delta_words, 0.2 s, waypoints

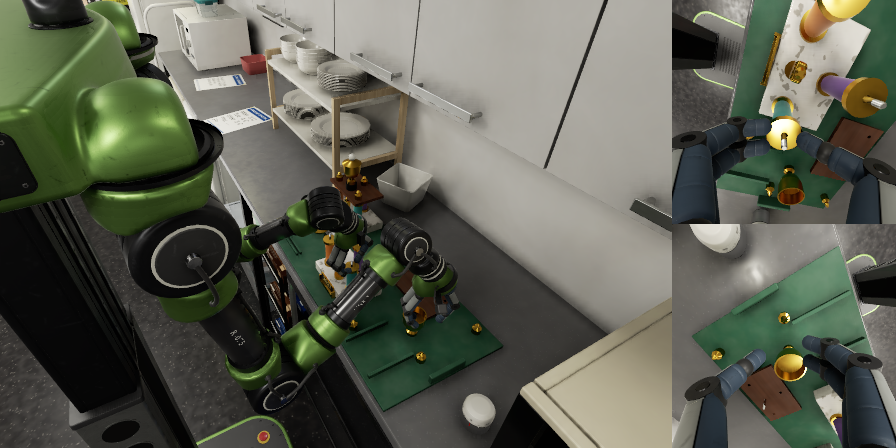R 197 711 566, 0 100 -1, -100 0 -7, 40, tips 0 -29 146, 12 28 147, -12 28 147. L 36 727 743, 4 100 0, 74 -3 67, 24, tips 0 21 130, 12 -20 130, -12 -21 131. Base. Camera 1856, 0 62 78, 100 1 0

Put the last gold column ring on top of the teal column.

R right 18 down 17 away 69 tipaway 1 ccw 9 open 1t500499500i500500500m500500500 L right 1 down 1 close 15t500495498i500504498m500504498 B500500500
